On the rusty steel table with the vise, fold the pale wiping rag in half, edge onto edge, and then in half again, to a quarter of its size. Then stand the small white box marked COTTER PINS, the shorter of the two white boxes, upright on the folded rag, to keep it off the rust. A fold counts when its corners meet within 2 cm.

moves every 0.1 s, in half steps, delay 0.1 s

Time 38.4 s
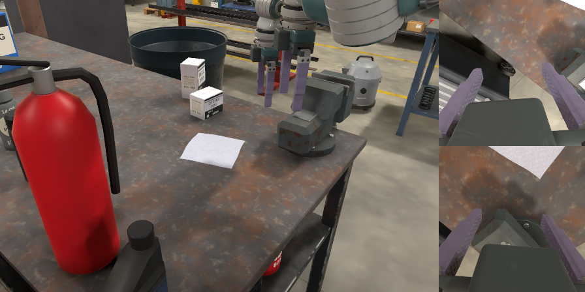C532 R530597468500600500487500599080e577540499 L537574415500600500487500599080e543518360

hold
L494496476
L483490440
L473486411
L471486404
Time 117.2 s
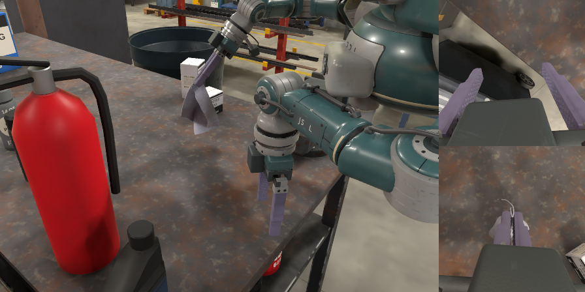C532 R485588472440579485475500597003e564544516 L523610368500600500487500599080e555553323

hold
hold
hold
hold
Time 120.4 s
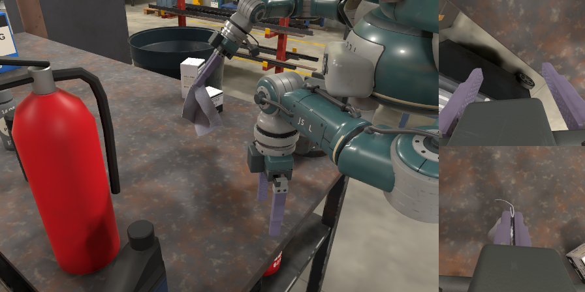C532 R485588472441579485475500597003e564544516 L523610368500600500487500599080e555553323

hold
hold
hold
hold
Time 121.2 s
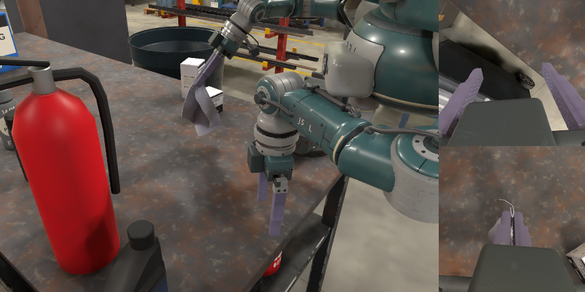C532 R485588472441579485475500597003e564544516 L523610368500600500487500599080e555553323

R505500473500504497500
R509500452500506497500
R512502439501508496500
R516502432501510496500e448526466
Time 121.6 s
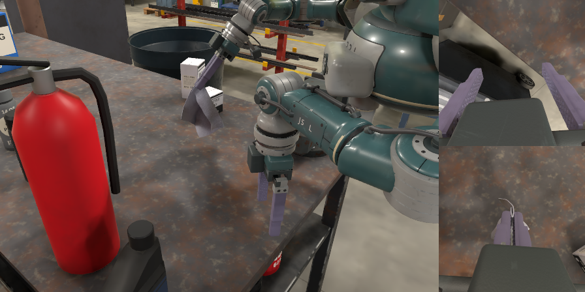C532 R486588466441580486477500597003e561546514 L523610368500600500487500599080e555553323

R516502432501510493500e444526460
R516502432501508493500e446522459
R516504432501508493500
R517502431501508496500
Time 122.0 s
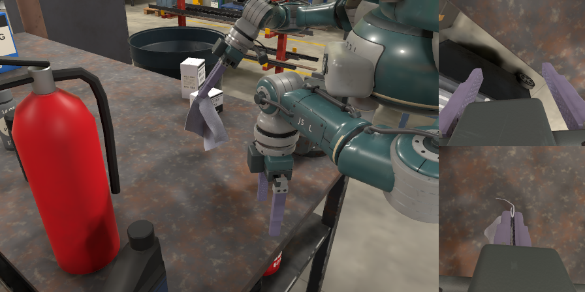C532 R489589453444582490483500599003e551551507 L523610368500600500487500599080e555553323

R516502432500508494500
R516508445495508493500
R513514464491508492500
R510522501485504490500
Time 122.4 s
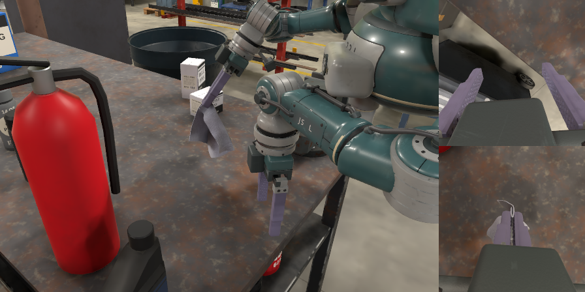C532 R492590441447584492489502599003e541555497 L523610368500600500487500599080e555553323

R505528534479500490500
R503532558475498492500
R502532559474498494500
R502534557475498492500
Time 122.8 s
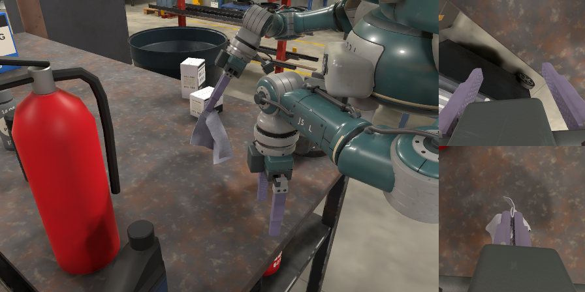C532 R493595447452585481490516598003e548556504 L523610368500600500487500599080e555553323

R501536554474500491500
R501538554474500491500
R501538554474498494500
R501538551474498494500
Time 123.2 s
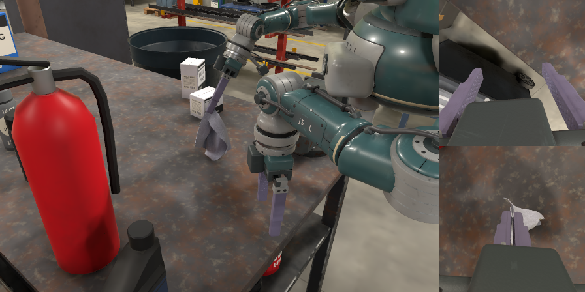C532 R493602458457584466491534594003e561551513 L523610368500600500487500599080e555553323

R501540551474498494500
R499542547475498492500
R499542544477498493500
R499542538480498496500
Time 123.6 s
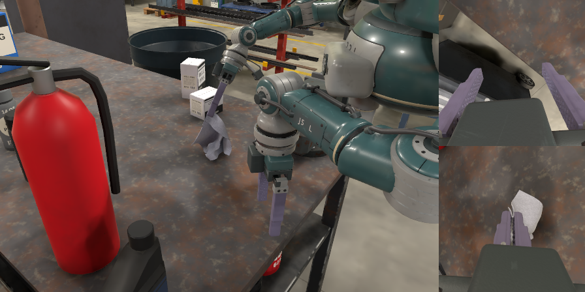C532 R493610468461579452492549587003e566548516 L523610368500600500487500599080e555553323

R500544534484498497500
R502546528487498497500
R502546525490498497500
R502548523491498498500
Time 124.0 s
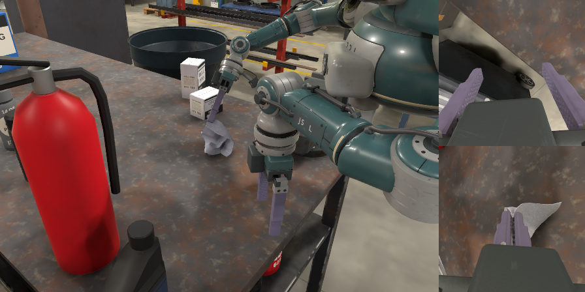C532 R493619474464574443492559580003e566552515 L523610368500600500487500599080e555553323

R500550521
R501552517498500499500
R500552516
R500544513
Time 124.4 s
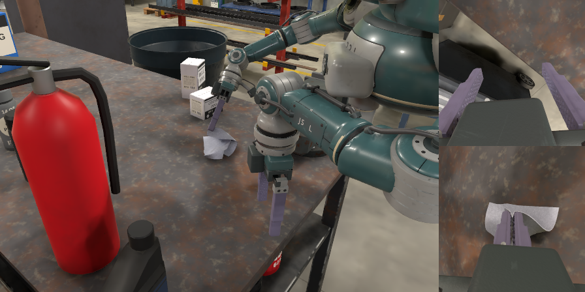C532 R494628478465572440492562578003e565559512 L523610368500600500487500599080e555553323

R501534508500500500500
R500518506
hold
hold
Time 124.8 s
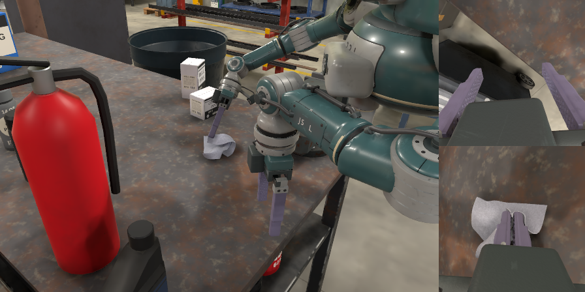C532 R494634480465572440492562578003e563564509 L523610368500600500487500599080e555553323

hold
R500500500
hold
R498496499503500500500
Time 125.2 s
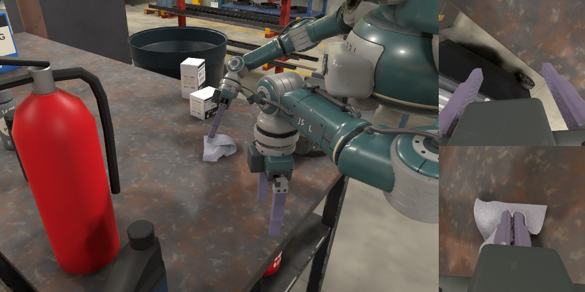C532 R494634480465572440492562578003e563564509 L523610368500600500487500599080e555553323

R498484496509500502500
R496468489517502504500
R496450483526502506500
R495436478529502509500
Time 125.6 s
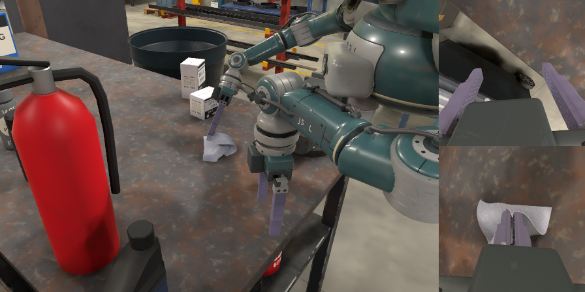C532 R493630479463576446492555583003e564561511 L523610368500600500487500599080e555553323

R497430473531502510500
R496430468531504510500
R493432462531504510500
R490432460529502509500
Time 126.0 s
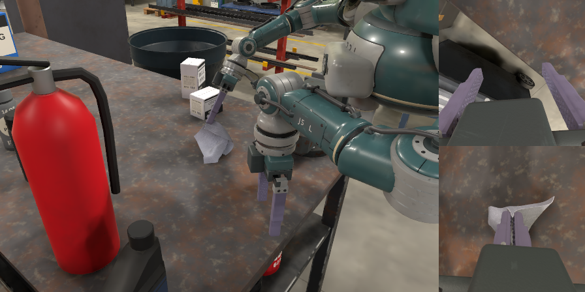C532 R492617473457583464491536593003e566550516 L523610368500600500487500599080e555553323

R488434456526502509500
R489436451523502510500
R490440450523502510500e456516475
R490440447522502508500e445518466
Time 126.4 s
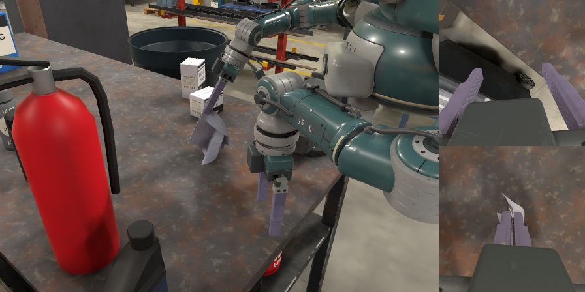C532 R491605464452585479490518598003e562550514 L523610368500600500487500599080e555553323

R490442444522502508500e437516459
R493450441518500507500
R495458438516500506500
R496468434510500503500
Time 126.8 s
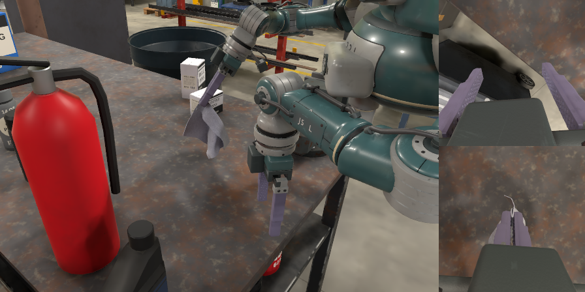C532 R489594454447584491490504599003e551553507 L523610368500600500487500599080e555553323

R497480429506500502500
R499490428
R501496425
R501498425
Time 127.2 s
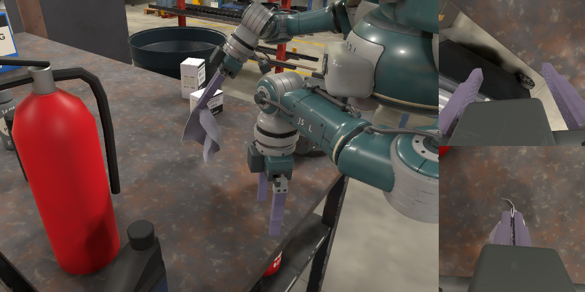C532 R488590440446584495490500600003e540556495 L523610368500600500487500599080e555553323

R501498425
R500498432
R501498443
R501498462
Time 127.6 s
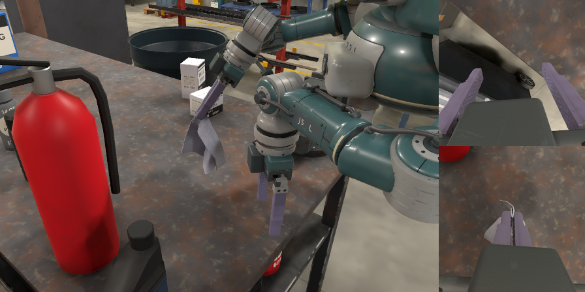C532 R488590426446584495490500600003e533558482 L523610368500600500487500599080e555553323

R501498480
R500500494
hold
hold
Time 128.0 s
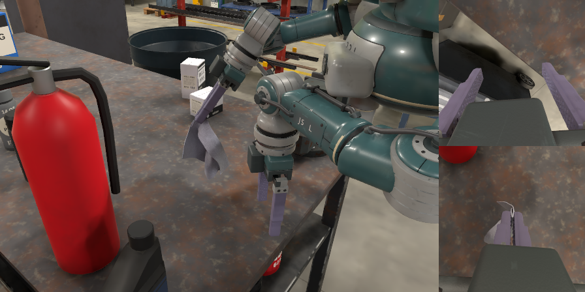C532 R488589422446584494490500600003e531558477 L523610368500600500487500599080e555553323

hold
hold
hold
hold
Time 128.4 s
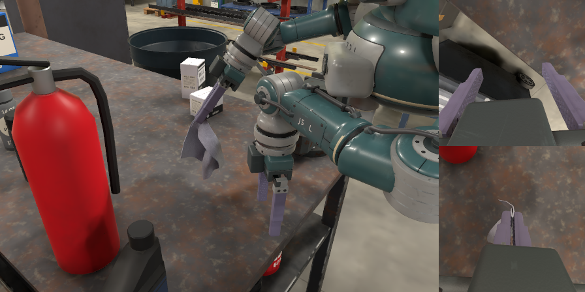C532 R488590422446584494490501600003e531558477 L523610368500600500487500599080e555553323

hold
hold
hold
hold
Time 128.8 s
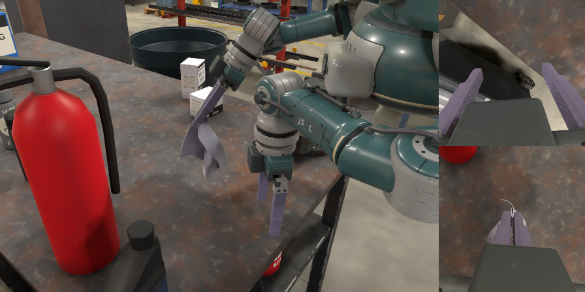C532 R488590422446584494490501600003e531558477 L523610368500600500487500599080e555553323

hold
hold
hold
hold
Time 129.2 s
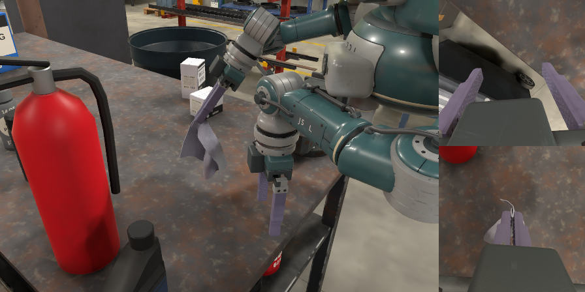C532 R488590422446584494490501600003e531558477 L523610368500600500487500599080e555553323

hold
hold
hold
hold
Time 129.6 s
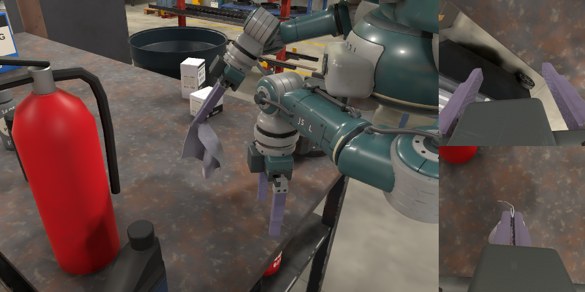C532 R488590422446584494490501600003e531558477 L523610368500600500487500599080e555553323

hold
hold
hold
hold
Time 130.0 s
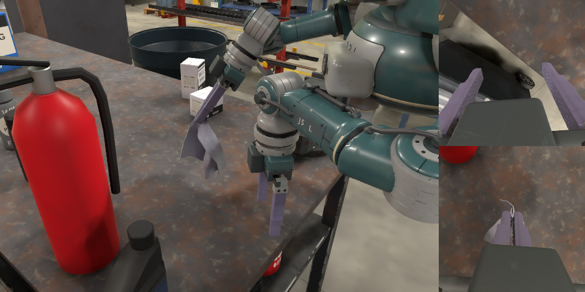C532 R488590422446584494490501600003e531558477 L523610368500600500487500599080e555553323

hold
hold
hold
hold
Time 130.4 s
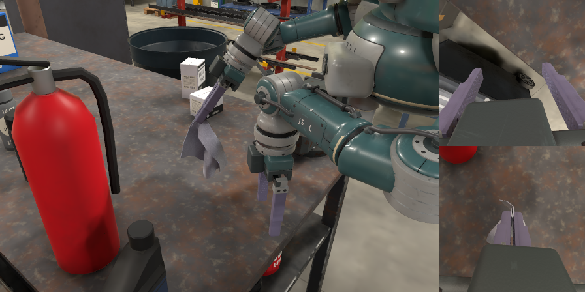C532 R488590422446584494490501600003e531558477 L523610368500600500487500599080e555553323

hold
hold
hold
hold
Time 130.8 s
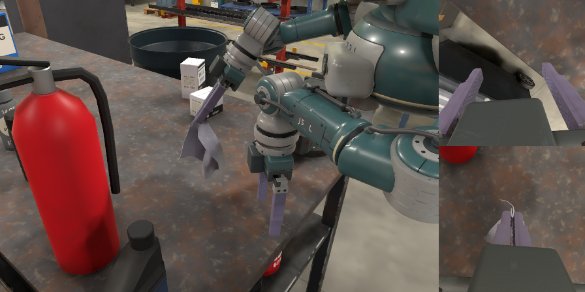C532 R488590422446584494490501600003e531558477 L523610368500600500487500599080e555553323

R500506513496500499500
R501514527489500498500
R501524548480500496500
R502532559474500494500
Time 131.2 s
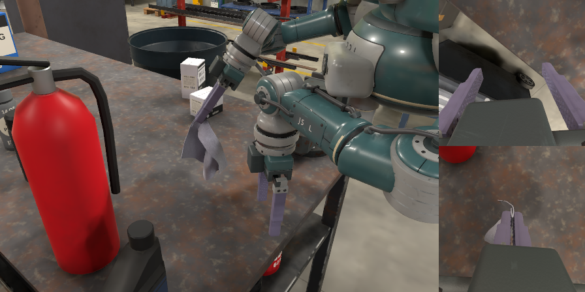C532 R488591426446584490490505599003e533559481 L523610368500600500487500599080e555553323

R502540568472500492500
R505548570472498492500
R505552570472498492500e578486588
R504554572472498492500
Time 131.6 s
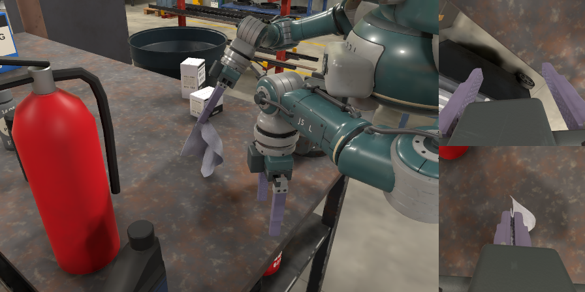C532 R489599439451583474490524597003e545561498 L523610368500600500487500599080e555553323

R504556572471498491500
R505556570474498491500
R504554569475498492500
R502552565477498493500
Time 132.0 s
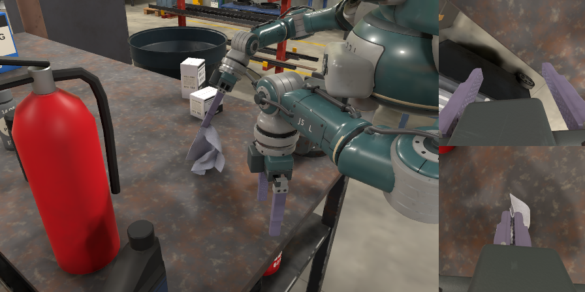C532 R490610452456580459491541591003e559557511 L523610368500600500487500599080e555553323

R504550564480498493500
R503550561482498493500
R505550559482496493500
R505550559484496494500
